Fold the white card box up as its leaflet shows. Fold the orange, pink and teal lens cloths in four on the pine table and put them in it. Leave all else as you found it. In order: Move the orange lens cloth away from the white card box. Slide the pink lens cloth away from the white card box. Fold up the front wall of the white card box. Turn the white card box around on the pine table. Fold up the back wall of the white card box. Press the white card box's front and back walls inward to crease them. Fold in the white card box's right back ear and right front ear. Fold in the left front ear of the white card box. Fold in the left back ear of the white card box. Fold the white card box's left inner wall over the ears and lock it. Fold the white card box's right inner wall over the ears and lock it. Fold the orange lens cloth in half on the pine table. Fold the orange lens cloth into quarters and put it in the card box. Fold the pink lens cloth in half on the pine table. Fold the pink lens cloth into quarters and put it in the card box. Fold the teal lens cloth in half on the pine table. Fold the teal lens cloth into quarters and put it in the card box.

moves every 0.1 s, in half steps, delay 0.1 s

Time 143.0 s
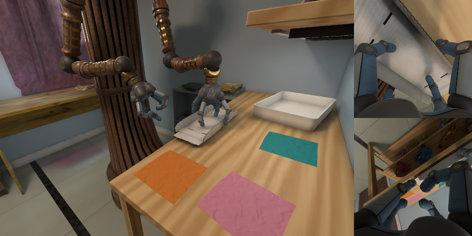C523 R478573422552582477575443467015t500500679i534500632m500535632r466500632e350516490 L540583437500600500578500438152t500586678i571500678m500414678r429500678e492518529

L499496503
hold
Lr499500501
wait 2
Lt500492501i491500500m500518501r510500499
Lt500481500i474500496m500536498r527500495
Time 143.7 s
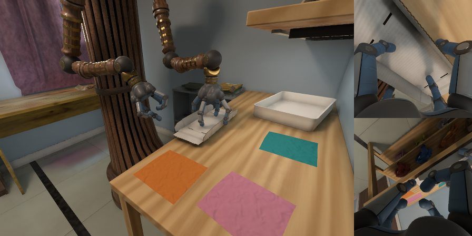C523 R478574422552582477575443467015t500500679i534500632m500535632r466500632e350516490 L540583437500600500578500438152t500585678i570500678m500414678r430500679e491518529

Lt500468497i459500490m500552492r541500489
Lt500465496i463500489m500551490r537500489
Lt500463494i476500492r524500492
Lt500471496i497500501m500530494r503500501
Lt500479497i505500505m500518497r496500505
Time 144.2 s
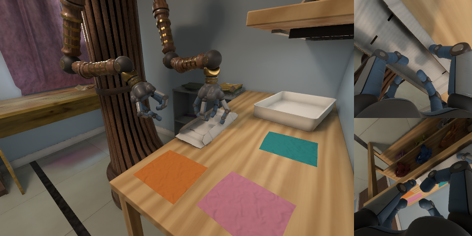C523 R478573422552582477575443467015t500500679i534500632m500535632r466500632e350516490 L540583437500600500578500438101t500564677i527500668m500444677r473500668e491518529

Lt500488500i513500508m500508500r487500508
L499498503t500494500i515500506m500503500r485500506
Lt500496500r488500504
Lt500496499i508500502m500505499r492500502
Lt500497499i505500501m500506499r495500501
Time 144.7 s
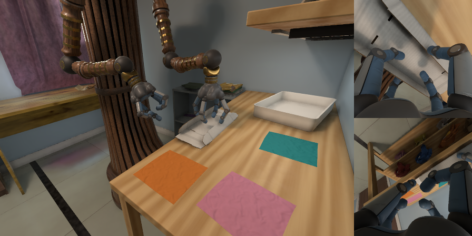C523 R478574422552582477575443467015t500500679i534500632m500535632r466500632e350516490 L540583437500600500578500438108t500563679i544500677m500436679r456500677e491518529

Lt500497500i504500501m500505499r496500501
Lt500498500i504500501r496500501
Lm500505499
Li503500501r497500501
Lm500506500
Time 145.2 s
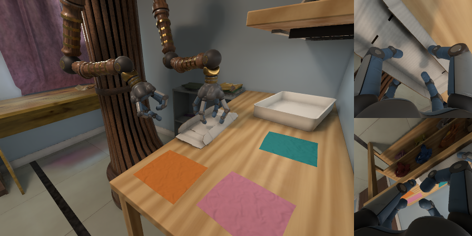C523 R478574422552582477575443467015t500500679i534500632m500535632r466500632e350516490 L540583437500600500578500438112t500565679i549500678m500433679r451500678e491518529

hold
Lt500498500
Li501500500m500507499r499500500
hold
hold
